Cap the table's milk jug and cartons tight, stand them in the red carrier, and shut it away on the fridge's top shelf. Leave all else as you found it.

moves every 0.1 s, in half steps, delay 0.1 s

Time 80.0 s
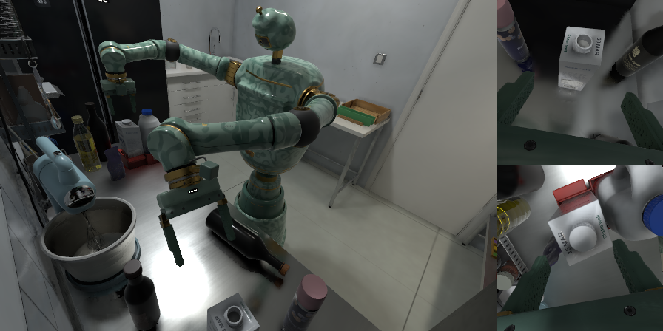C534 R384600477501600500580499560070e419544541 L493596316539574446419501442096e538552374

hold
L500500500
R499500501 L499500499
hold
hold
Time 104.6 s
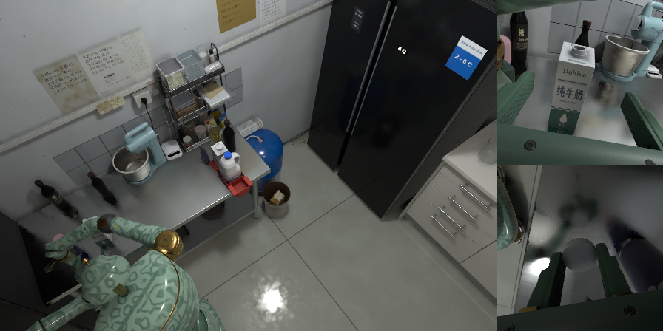C556 R261919390499600500409499541035e327844411 L294886393470510595595500530096e268851287

R506384506501480498500 L492526531
R509386508501466498500 L499512513502500501500
R511386516501452498500 L500504504
R517394530501438498500
R526406545501430498500
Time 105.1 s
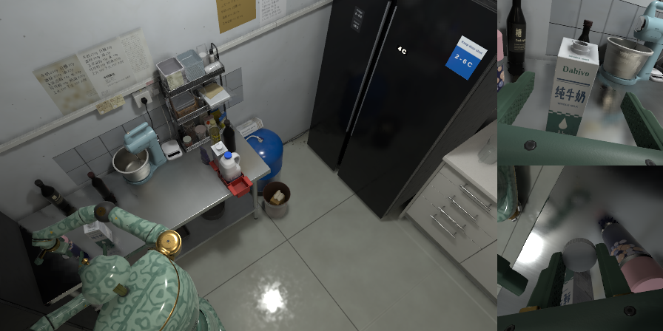C556 R263889393500600500401500513035e330825416 L292891398469507595595500531096e271857293

R538426567499434497500
R548454585499446497500 L503498499
R553476600500458500500
R553492600500470500500
R552498597501476498500
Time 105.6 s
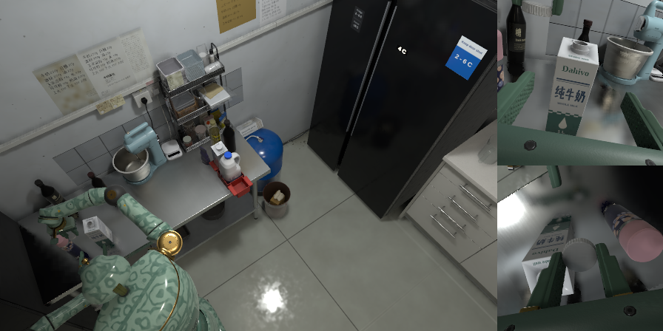C556 R273875413499600499407499464035e342813430 L293891398470507595595500531096e271857293

R545500583501480498500
R534500559501486498500
R521498537501492498500
R511498516501496498500
R504500505500498500500
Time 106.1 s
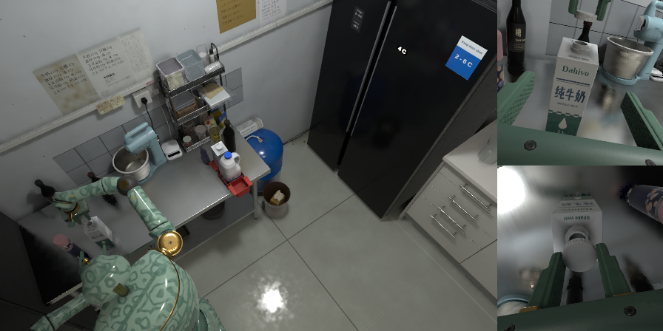C556 R282875429500600500413500451035e353812441 L293891398469507595595500531096e271856293

hold
hold
L498508506497500498500
L494520517493498496500
L489540533484498495500
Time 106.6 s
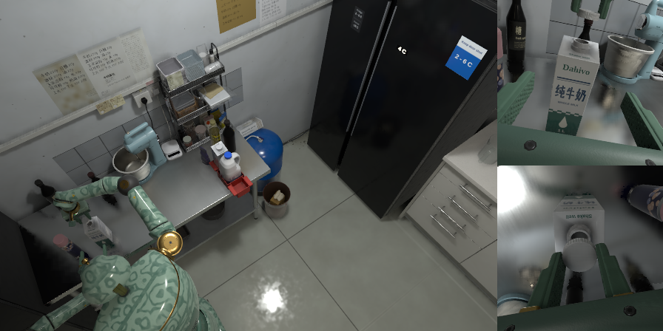C556 R282875429500600500413500451035e354812442 L292892399469509595595500531096e271856293

L483558549478498493500e513488551
L479566560475498491500e517486563
L475566565477498492500e524490567
L475554565483498494500
L478536562490500496500
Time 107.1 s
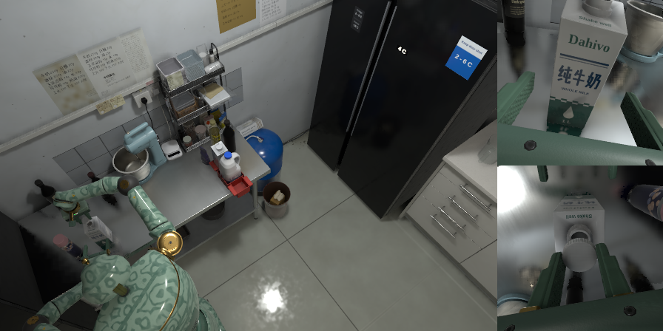C556 R282875429500600500413500451035e354812441 L286908415469528591595500532096e276855309

L481528559
L483522558
L482516555
L484514547
L489510533
